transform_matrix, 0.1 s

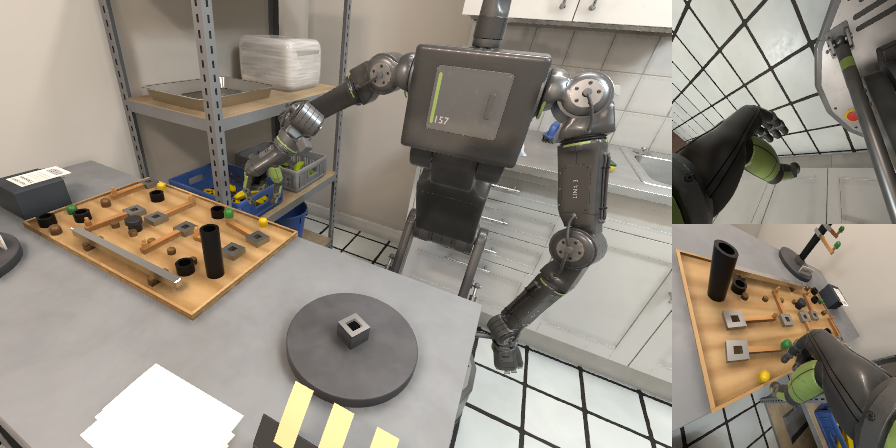R 363 -386 931, 0 -2 -100, 66 -75 1, 21, tips 15 22 124, 15 72 125, 7 44 74, -10 40 66, -21 40 59. L 43 282 462, -87 5 -50, -47 -40 79, 50, tips 15 -14 125, 21 -79 126, 4 -80 125, -12 -80 122, -28 -82 109. Base. Camera 961 108 1327, -77 -37 -51, -47 88 7
right matrix: 0.750 0.662 -0.002 0.363 0.662 -0.750 -0.020 -0.386 -0.015 0.013 -1.000 0.931; gripper: 0.021; thumb: 0.015 0.022 0.124; index: 0.015 0.072 0.125; middle: 0.007 0.044 0.074; ring: -0.010 0.040 0.066; little: -0.021 0.040 0.059
left matrix: 0.160 -0.471 -0.867 0.043 -0.917 -0.395 0.046 0.282 -0.364 0.788 -0.496 0.462; gripper: 0.050; thumb: 0.015 -0.014 0.125; index: 0.021 -0.079 0.126; middle: 0.004 -0.080 0.125; ring: -0.012 -0.080 0.122; little: -0.028 -0.082 0.109
base: 0.000 0.000 0.000

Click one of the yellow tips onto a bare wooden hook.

right matrix: 0.743 0.669 -0.008 0.360 0.669 -0.743 -0.013 -0.381 -0.015 0.004 -1.000 0.930; middle: 0.007 0.044 0.073
left matrix: 0.160 -0.471 -0.868 0.044 -0.917 -0.396 0.046 0.282 -0.365 0.788 -0.495 0.462; thumb: 0.015 -0.014 0.124; middle: 0.004 -0.079 0.125; ring: -0.012 -0.079 0.122
